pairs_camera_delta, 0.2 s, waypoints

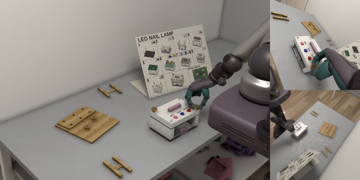R 254 64 1497, -4 87 48, -96 -16 22, 18, tips 14 29 124, 23 62 124, 6 63 124, -10 41 62, -21 39 55. Base. Camera 891, 3 -87 -49

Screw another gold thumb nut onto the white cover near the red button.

position x=+1 y=-2 z=+0 rotation rx=-0.9 ry=+33.1 rz=+18.7 grip=-15 thumb thumb_x=+3 thumb_y=+11 thumb_z=-3 index index_x=-1 index_y=-4 index_z=-1 middle middle_x=+0 middle_y=-4 middle_z=-1 ring ring_x=+0 ring_y=+0 ring_z=-3 little little_x=+0 little_y=+0 little_z=-1 | base forward=+0 left=+0 turn_left=+0.0
